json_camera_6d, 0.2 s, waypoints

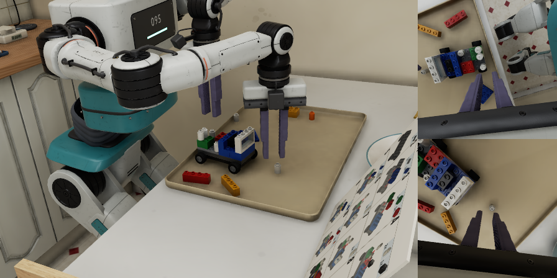R 146 28 1011, 6 89 45, 100 -5 -4, 24. L 6 -73 1128, 7 89 45, -78 -23 58, 22. Base. Camera 1310, -7 -89 -45
{"right": {"position": [0.146, 0.028, 1.011], "rotation": [0.014, -0.456, 0.890, 0.998, -0.049, -0.040], "gripper": 0.024}, "left": {"position": [0.006, -0.073, 1.128], "rotation": [-0.622, 0.389, -0.679, -0.780, -0.234, 0.580], "gripper": 0.022}, "base": [0.000, 0.000, 0.000]}

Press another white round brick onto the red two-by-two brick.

{"right": {"position": [0.157, 0.025, 1.022], "rotation": [-0.040, -0.456, 0.889, 0.997, -0.079, 0.004], "gripper": 0.024}, "left": {"position": [0.025, -0.093, 1.166], "rotation": [-0.855, 0.286, -0.433, -0.514, -0.355, 0.781], "gripper": 0.025}, "base": [0.000, 0.000, 0.000]}
